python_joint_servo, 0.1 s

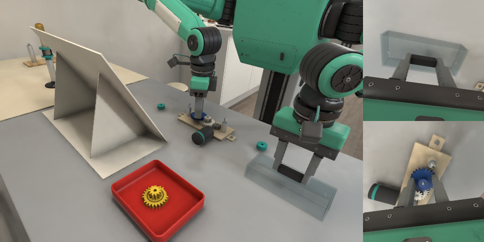R joints 104 14 -113 102 -81 68 -41, 514 14 42, 0 0 -100, -82 -58 0, 32. L joints 81 58 -85 104 -95 89 51, 570 325 52, 0 -1 -100, 7 -100 1, 47. Torso joints 561. Base. Camera 960 406 354, -59 -62 -51, -74 68 3
right.servo_j([1.807, 0.243, -1.972, 1.787, -1.412, 1.191, -0.718])
right.gripper.move(0.032)
left.servo_j([1.422, 1.013, -1.477, 1.823, -1.653, 1.556, 0.882])
left.gripper.move(0.047)
torso.move(0.561)
base.move(0.000, 0.000, 0.000)

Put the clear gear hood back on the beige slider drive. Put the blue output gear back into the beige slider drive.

right.servo_j([1.819, 0.246, -1.962, 1.791, -1.400, 1.202, -0.719])
left.servo_j([1.435, 1.012, -1.471, 1.826, -1.646, 1.572, 0.886])
left.gripper.move(0.037)
